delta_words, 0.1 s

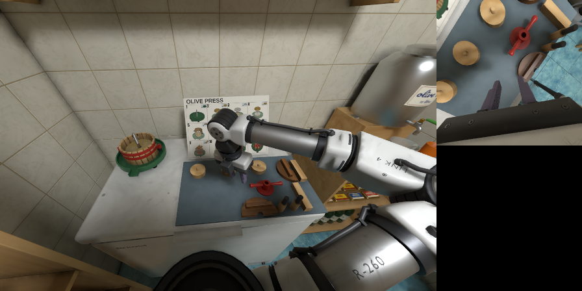R 69 415 312, 25 97 2, 79 -19 -59, 36. Base. Head -8 41. Camera 548, 0 65 76, 100 0 0

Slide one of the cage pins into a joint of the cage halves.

R right 61 down 3 near 20 tipaway 5 cw 17 tipright 2
